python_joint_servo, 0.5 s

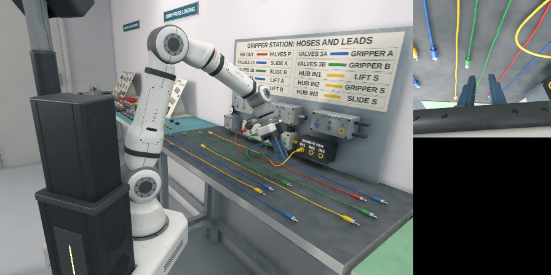R joints 42 9 113 -36 51 86, 345 -397 90, -16 -47 -87, 95 -31 -1, 21. Torso joints 345. Base. Camera -528 -422 408, 90 32 -30, 34 -94 2
arm.servo_j([0.740, 0.151, 1.970, -0.623, 0.894, 1.509])
arm.gripper.move(0.021)
torso.move(0.345)
base.move(0.000, 0.000, 0.000)

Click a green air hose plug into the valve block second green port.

arm.servo_j([0.815, 0.233, 1.993, -0.662, 0.921, 1.776])
